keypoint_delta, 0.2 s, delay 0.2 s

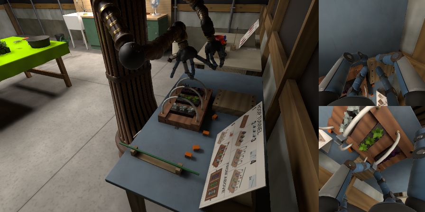R 187 493 1015, 31 94 -13, 41 -1 91, 23, tips 0 -21 179, 142 0 161, 0 21 179, -142 0 161. L 413 522 1220, 35 91 -22, 91 -26 33, 39, tips 0 29 179, 29 0 179, 0 -29 179, -29 0 179. Base. Camera 1510, -2 58 81, 100 4 0

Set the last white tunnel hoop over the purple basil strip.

R477423484499501495502501504t500500500i504500497m500500500r496500497 L500500500496501498504498501t500500500i500500500m500500500r499500500 B500500500
